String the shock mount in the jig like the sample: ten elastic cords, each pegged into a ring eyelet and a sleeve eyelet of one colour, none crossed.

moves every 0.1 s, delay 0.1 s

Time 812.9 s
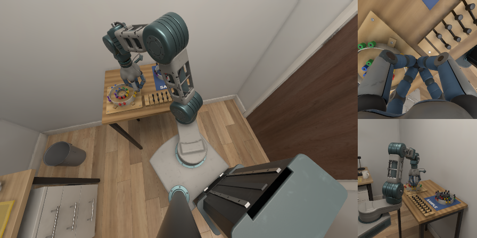C563 R436636375504600501523500403017t500483656i513500657m500519656r490500656e492547334

R451501520501500497500r537499469
R452502520501500498500
R456504518501500498500
R464507515
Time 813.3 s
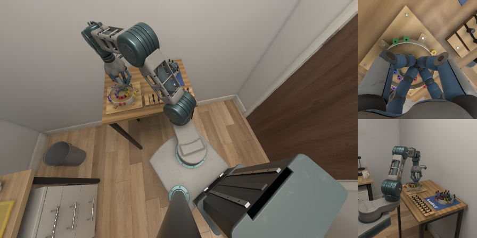C563 R413637385509600501523499403017t500483656i513500657m500519656r491500656e465558343

R477514510501500499500
R489518505i459499466r536499469
R496513502t500525484i462499469m500464474r534499473
Rt500520488i468499477m500471481r527499480
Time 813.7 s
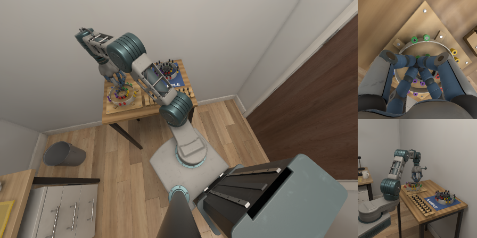C563 R407642388510599501523499403017t500483656i513500657m500519656r491500656e457564345

Rt500520489i469499479m500472483r526499482
Ri469499479r526499482
Ri469499479r526499482
R501501499i469498478r526498482
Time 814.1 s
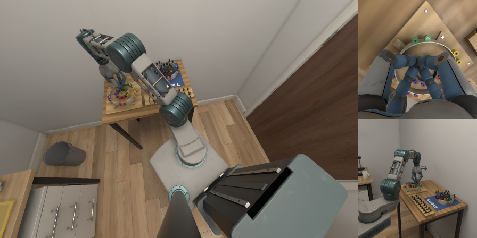C563 R406643388510600502523500403018t500483656i513500657m500519656r490500656e457564345

R501503499i469498478r526498482
R501505499i469498478r526498482
R501505500i469498477r526498482
R500505500i469498477r526498482
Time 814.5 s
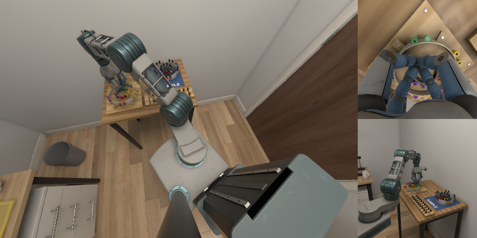C563 R407644387510600502523500403018t500483656i513500657m500519656r490500656e457564345

R500505500i469498478r525498483
R500505500i469498478r525498482
Rt500523486i465498474m500468479r529498479
Rt500525484i462498470m500465475r533498475
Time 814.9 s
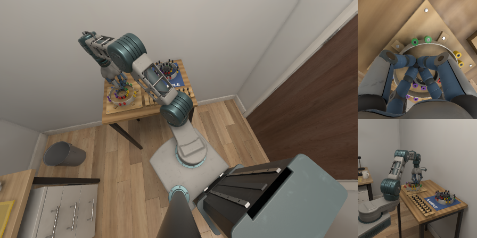C563 R407646388510600502523500403017t500483656i513500657m500519656r490500656e457564345

Rt500528482i459498465m500462471r536498471
Ri459498465r536498471
R500502499t500528481i459498465r535498471
R500504499m500461470r538500467
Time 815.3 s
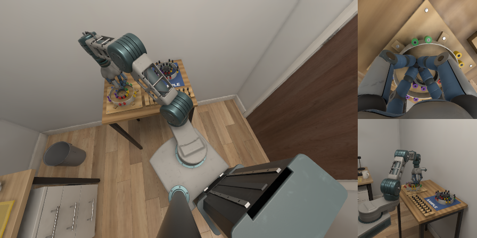C563 R407646388510600502523500403017t500483656i513500657m500519656r491500656e457564345

R500506500
R500507500
R500509500
R500510500
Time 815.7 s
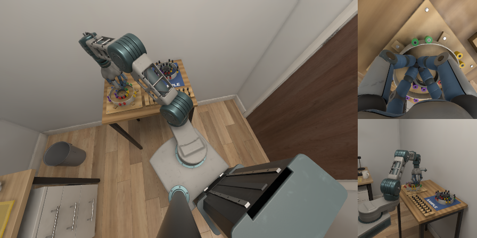C563 R407647388509600502523500403017t500483656i513500657m500518656r491500656e457565346

R501510499
hold
hold
R501505500
